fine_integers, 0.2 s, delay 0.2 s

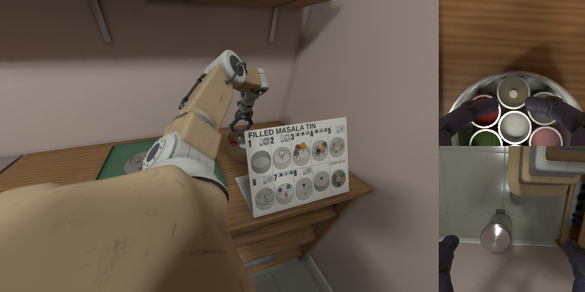R 273 -212 125, 0 0 -100, 0 100 0, 126, tips 0 -74 146, 0 74 147. L 340 734 101, -1 28 -96, 100 4 0, 29, tips 0 23 131, 0 -23 131. Base. Head 75 35. Camera 47 87 501, 21 78 -58, 96 -27 0
27346,-21180,12546,-18,-31396,2,12610,0,-7439,14612,0,7363,14674,34025,73445,10097,-20289,-21118,-2916,2853,0,2260,13072,0,-2252,13131,0,0,0,13015,6180

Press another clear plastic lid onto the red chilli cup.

27290,-21163,12559,-19,-31401,-12,12610,0,-7436,14613,0,7360,14675,26476,71096,12935,-17879,-23393,-2216,2465,0,2110,13036,0,-2068,13080,0,0,1,12986,6193
